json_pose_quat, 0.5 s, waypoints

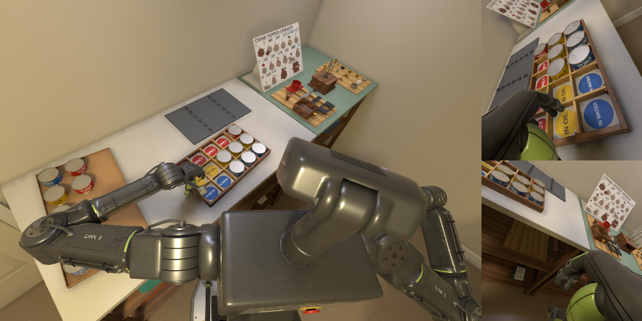R 276 -399 145, 7 5 -100, 92 38 9, 28, tips 15 25 124, 24 68 125, 6 69 125, -10 40 66, -22 39 59. L 356 220 81, -1 1 -100, -88 47 1, 83, tips 15 2 124, 23 -96 125, 6 -96 126, -10 -40 66, -21 -39 60. Base. Camera -90 165 851, 59 -14 -80, -7 -99 12
{"right": {"position": [0.276, -0.399, 0.145], "rotation": [0.016, 0.557, 0.829, 0.041], "gripper": 0.028, "thumb": [0.015, 0.025, 0.124], "index": [0.024, 0.068, 0.125], "middle": [0.006, 0.069, 0.125], "ring": [-0.010, 0.040, 0.066], "little": [-0.022, 0.039, 0.059]}, "left": {"position": [0.356, 0.220, 0.081], "rotation": [0.000, -0.514, 0.858, 0.006], "gripper": 0.083, "thumb": [0.015, 0.002, 0.124], "index": [0.023, -0.096, 0.125], "middle": [0.006, -0.096, 0.126], "ring": [-0.010, -0.040, 0.066], "little": [-0.021, -0.039, 0.060]}, "base": [0.000, 0.000, 0.000]}

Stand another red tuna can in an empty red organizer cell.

{"right": {"position": [0.275, -0.398, 0.145], "rotation": [0.016, 0.557, 0.830, 0.041], "index": [0.024, 0.069, 0.125], "ring": [-0.010, 0.040, 0.065]}, "left": {"position": [0.238, 0.391, 0.082], "rotation": [-0.009, -0.283, 0.959, 0.005]}}
